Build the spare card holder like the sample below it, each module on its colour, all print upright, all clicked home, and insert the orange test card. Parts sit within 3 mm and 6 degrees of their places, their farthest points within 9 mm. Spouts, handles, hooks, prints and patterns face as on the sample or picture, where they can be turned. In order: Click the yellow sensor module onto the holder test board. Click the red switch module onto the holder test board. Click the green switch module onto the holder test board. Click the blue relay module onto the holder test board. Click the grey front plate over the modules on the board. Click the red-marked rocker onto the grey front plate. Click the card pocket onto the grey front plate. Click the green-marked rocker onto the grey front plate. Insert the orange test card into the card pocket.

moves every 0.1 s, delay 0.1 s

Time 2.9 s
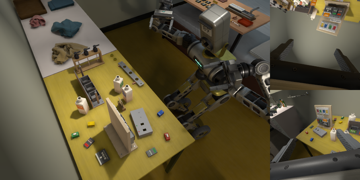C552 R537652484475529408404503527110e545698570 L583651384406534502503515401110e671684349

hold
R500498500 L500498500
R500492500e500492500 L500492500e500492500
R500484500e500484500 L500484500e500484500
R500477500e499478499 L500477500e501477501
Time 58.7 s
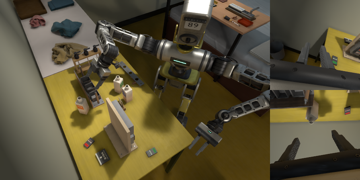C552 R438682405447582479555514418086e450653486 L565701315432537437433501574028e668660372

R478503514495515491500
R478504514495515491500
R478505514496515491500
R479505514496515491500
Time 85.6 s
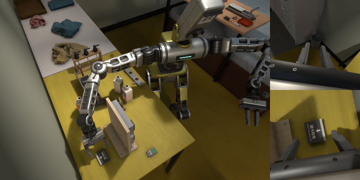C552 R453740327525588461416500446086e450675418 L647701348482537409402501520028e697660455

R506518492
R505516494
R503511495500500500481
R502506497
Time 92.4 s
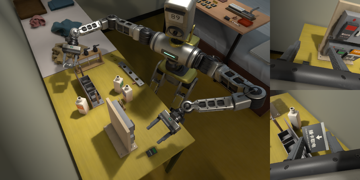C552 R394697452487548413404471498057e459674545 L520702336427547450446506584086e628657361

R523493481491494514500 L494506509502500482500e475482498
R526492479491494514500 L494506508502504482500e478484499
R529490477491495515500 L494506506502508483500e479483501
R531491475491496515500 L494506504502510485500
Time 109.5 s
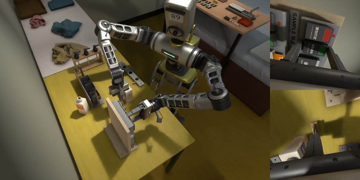C552 R478727406507599489415500447000e452646476 L490695354415500448500400500067e592657358

R500477500e503488506 L517500509
R502466496e505486505 L526501502502501502500
R503461492e507486500 L530502491504502503540e540509495
R504459484501499499500e510486492 L533502480503502502540e554518496
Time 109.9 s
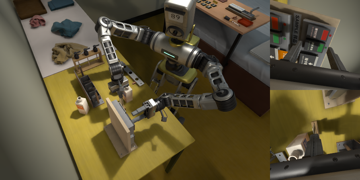C552 R478714404507599489415500448000e454641477 L499696354414499449502400497081e603658357

R506458478502498499500 L535500474502502502529e558517501
R507459474 L535499473500501501500e556515506
R507460473 L533498476499500499500e549513510
R507460473 L529499480498499498500
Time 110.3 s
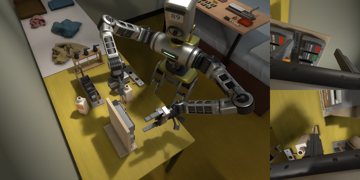C552 R481696394508599491416502446000e461635469 L514696343413499450503400496110e626665359

R507459473 L525499483498498499500
R508459474 L519500486498498499500e524511509
R509459475 L513500489498499498500
R509461475 L507501493498499499500
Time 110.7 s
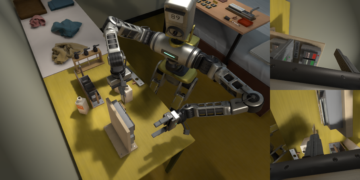C552 R484678382508599491416502446000e471632458 L523696337414500448501400500110e637669363

R507465475499501500500
R501475475498501501500 L500500499
R496484476498501501500
R492495482 L500500500
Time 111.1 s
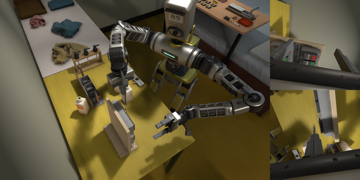C552 R485666372507599489415500447000e484633446 L524695336415499448501400501110e637669363

R490504488499501500500
R492505494
hold
R499500500
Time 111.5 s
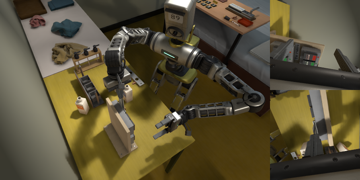C552 R483667368507599488415500447000e486636443 L524695336415499448501400501110e637669363

hold
hold
hold
R500502500
R499505500
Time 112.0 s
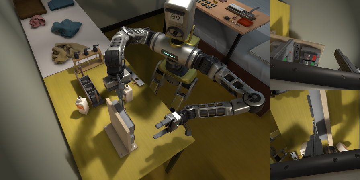C552 R482667368507599488415500447000e486636443 L524695336415499448501400501110e637669363

R499507500501500500500
R500508500
R500510500
R500512500
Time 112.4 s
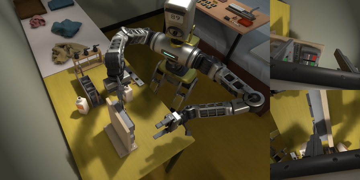C552 R482671368507599489415500447000e484637444 L524696336415499448501400501110e637669363

R500517500
R500525500e488501506
R499528499
R499525499
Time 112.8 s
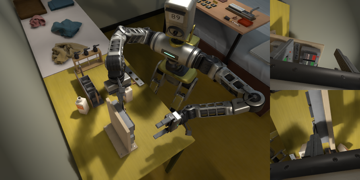C552 R482676369507599488415500448000e480637446 L524695336415499448501400501110e637668363

R500521500
R500517500
R500514499
R500513499
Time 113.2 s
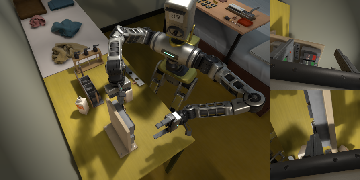C552 R482681369507599488415500448000e478638446 L524695336415499448501400501110e637669363

R500512499
R500511500
R499508500
R499506500
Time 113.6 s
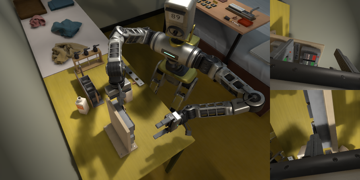C552 R482682369507599488415500447000e478638447 L524695336415499448501400501110e637669363

hold
hold
R500505500
R500504500
R500505500
R500506500
R500507499
R500508499
R500507499
R500506500
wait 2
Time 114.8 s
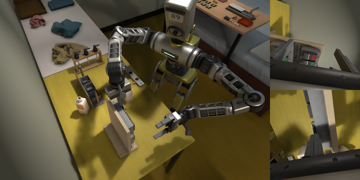C552 R482682369507599488415500447000e478638447 L524695336415499448501400501110e637669363

R500505500
R500504500
R500505500
R500506500
R500507500
R500508500
R500507500
R500506500
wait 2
R500505499
R500504499
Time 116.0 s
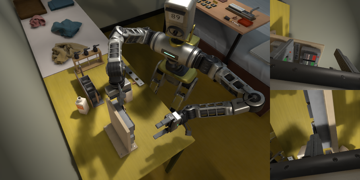C552 R482682369507599488415500447000e478638446 L524695336415499448501400501110e637669363

R500506499
R500508500
R500507500
R500506499
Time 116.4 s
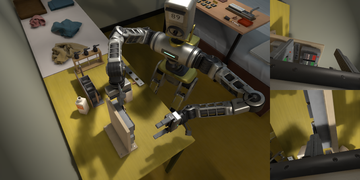C552 R483683369507599488415500447000e478638447 L524695336415499448501400501110e637669363

R500505499
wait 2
R500507499
R500509499
R499511499
R499513499
